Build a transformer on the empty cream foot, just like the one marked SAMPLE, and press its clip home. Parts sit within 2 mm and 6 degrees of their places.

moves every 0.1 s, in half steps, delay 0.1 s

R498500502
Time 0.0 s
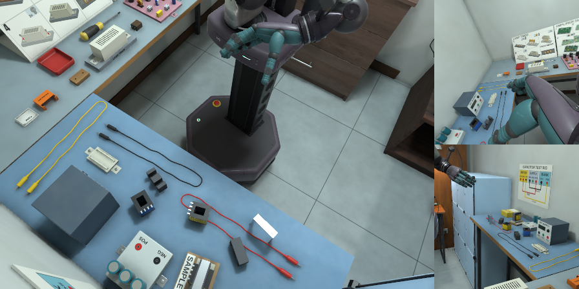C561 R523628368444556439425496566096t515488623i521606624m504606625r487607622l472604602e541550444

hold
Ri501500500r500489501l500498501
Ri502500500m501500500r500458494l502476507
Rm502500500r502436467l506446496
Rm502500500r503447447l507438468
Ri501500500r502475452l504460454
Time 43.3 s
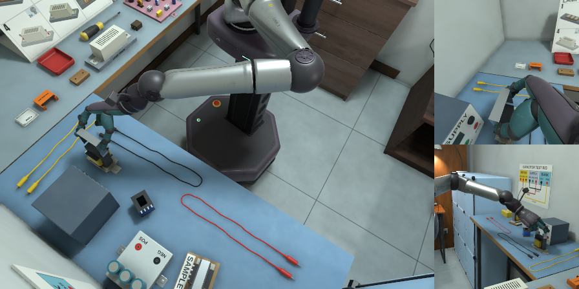C561 R427682348465574443416501554065t514509625i523591628m506586625r490543556l478542551e557631368

R498520500508500493500
R498526500511500491500
R496534498513500491500
R496540498515500491500t507555481i500487501e486524495
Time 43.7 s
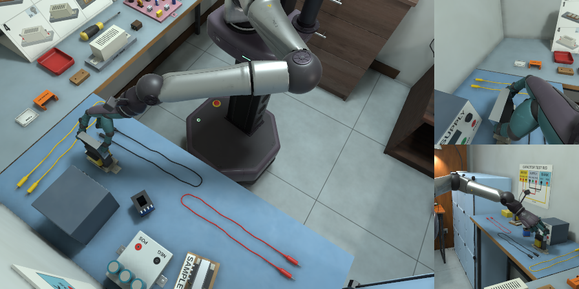C561 R426685348467577446416501554065t514509625i523591628m506586625r490543556l478542551e555631368

R496544496515500491500e486530495
R496544498513500491500e486534495
R496536500t506555480e488524495
R498530502
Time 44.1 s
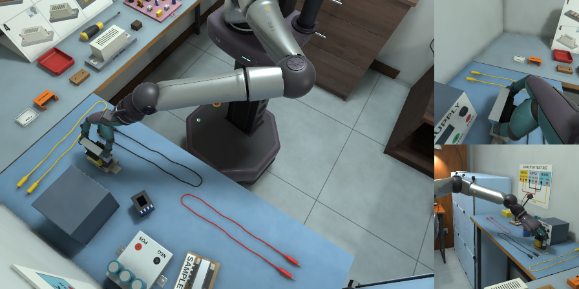C561 R426692347471583453416501554065t515509625i523591628m507586625r490543556l478542551e552635367

R500520502
R500512500
R498506498
R496502496
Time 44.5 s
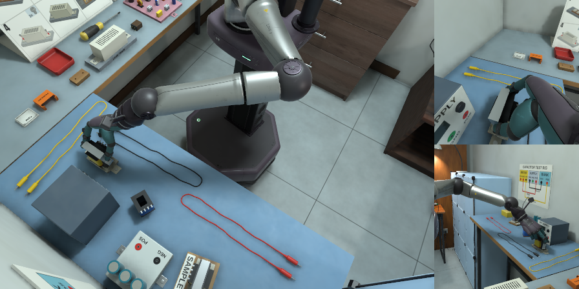C561 R426696347472584454416502554065t515509625i523592628m507586625r490543556l478542551e551637367

R498502500492500505500
R502504506483500511500
R507506513477500516500
R509506517475500516500
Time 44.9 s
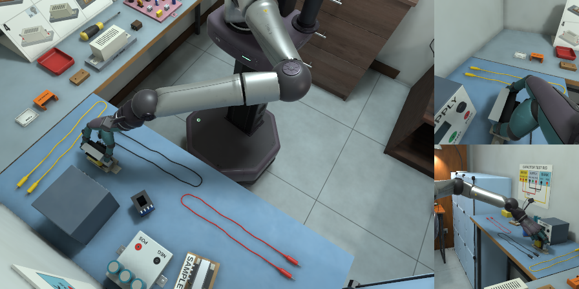C561 R425697346471582452416502554065t515509625i523592628m507586625r490543556l478542551e551637367

R507506515483502511500e525526506
Re516524505
hold
R500498506498500502500
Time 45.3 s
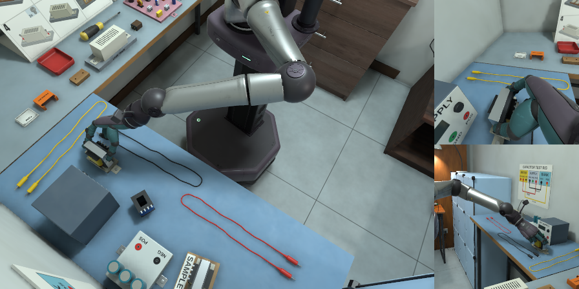C561 R426698348465575444416501554065t515509625i523592628m507586625r490543556l478542551e555640368

hold
Ri500488501
hold
hold
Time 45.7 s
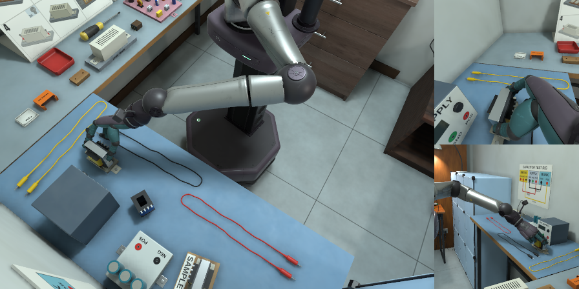C561 R427698348464574443416501554065t515509625i523592628m507586625r490543556l478542551e556642368

R500506504
R500514504
R500520504
R500526504500498500500
R498532502
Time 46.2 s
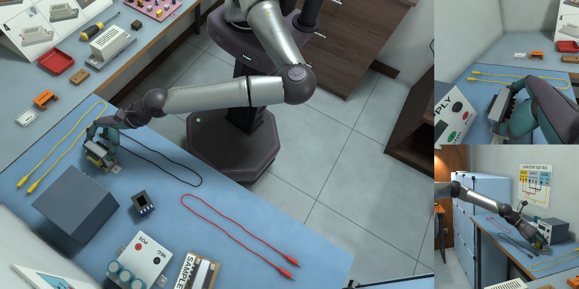C561 R427698348464573443416501554065t517509625i523592628m507586625r490543556l478542551e556642368

R498538502
Ri498479500m498475493
R498534500
hold
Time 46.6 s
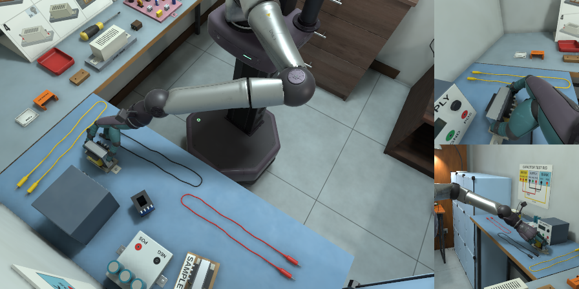C561 R427699349464573442415500553065t520509625i524592628m508585625r490543556l478542551e556645368

hold
hold
R500520500
R500510500
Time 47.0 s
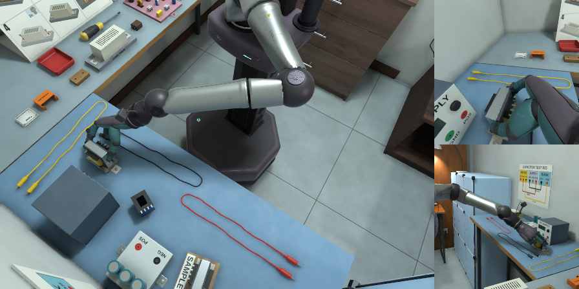C561 R426699349464572441415500553064t521508625i524590628m508584624r490543556l478542551e556646368

R500498500
R500490500
R500490500
R500490502500502500500
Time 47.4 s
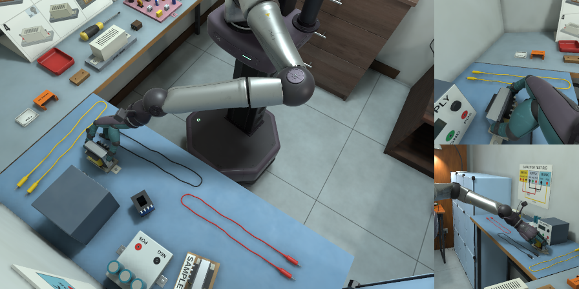C561 R426699349465573442415501553064t519508625i523590628m507584624r490543556l478542551e555644368

R500492502
hold
hold
R500496502t502531495i500490501m500487498
R500498502t501500500i500501500m500499500
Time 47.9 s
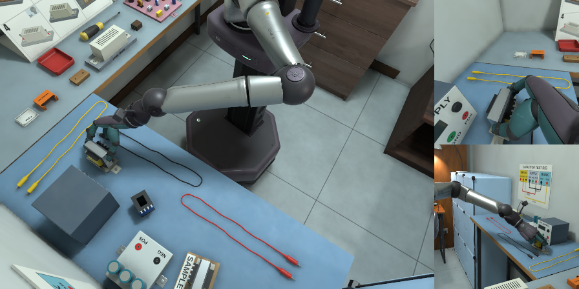C561 R426699348465573442415502553064t517508625i522590628m506585625r490543556l478542551e555642368

Rt500498500i500502500m500502500
R502494504t501496500m500504500
R507478509t500488498i501505499m500510500r500499502l500499501
R509458517t499481498i502510498m500517500r500497503l501498505
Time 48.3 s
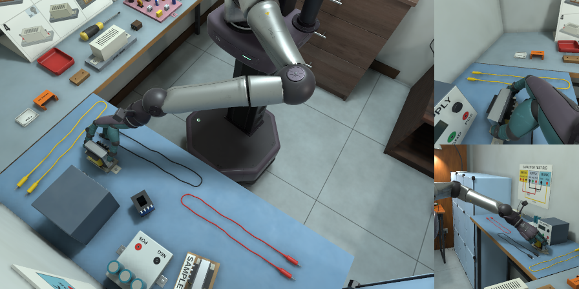C561 R426698348464573442415501553071t518504625i521592628m506588625r490543556l478542551e555642368

R516430529t498487499i503514496m500512500r500498506l500499503
R523408540t498496500m500505500r500499504l501498506
R530392552t499503501i501507498e535440513
R535388559t499504501r500500502
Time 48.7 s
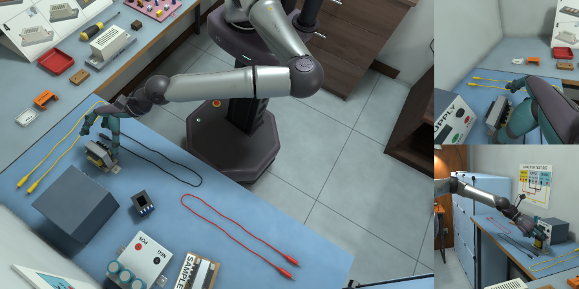C561 R429687352464573442415501553096t516490624i524603625m506601625r490541561l478540556e558636368

R532402556r500500502l500500502
R526420548r500500502
R516450531i500499500r500500502
Ri500496501r500500502
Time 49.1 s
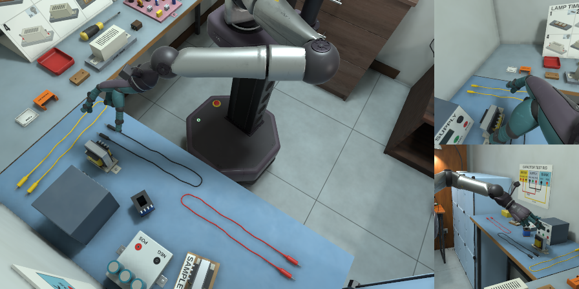C561 R434672360464573442415501553095t515493624i524606624m506601625r490541564l478539559e564626371

R503490508i500495501r500500502
hold
hold
hold
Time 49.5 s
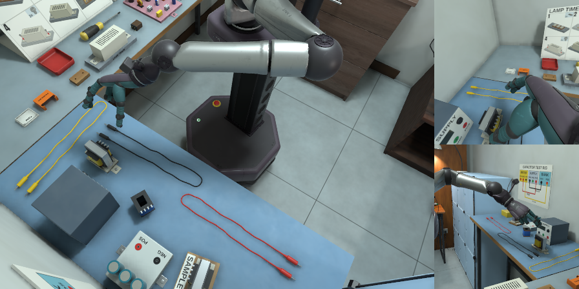C561 R435670362465574442415501553092t515493624i524600625m506601625r490540566l478539559e565624372

hold
hold
hold
hold
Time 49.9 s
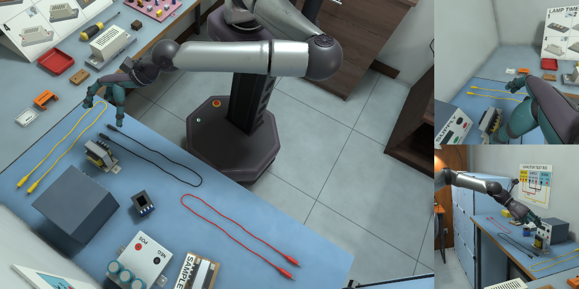C561 R435670362464573442415501553092t515493624i524600625m506601625r490540566l478539559e565624372

hold
hold
hold
hold
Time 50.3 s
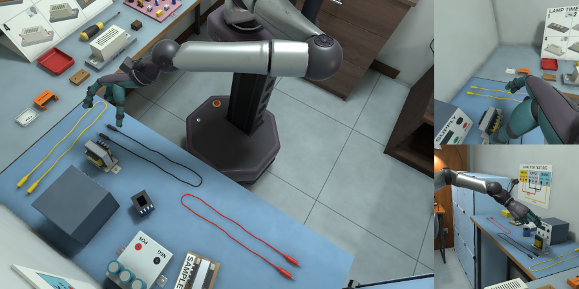C561 R435670362464573442415501553092t515493624i524600625m506601625r490540566l478539559e565624372

done
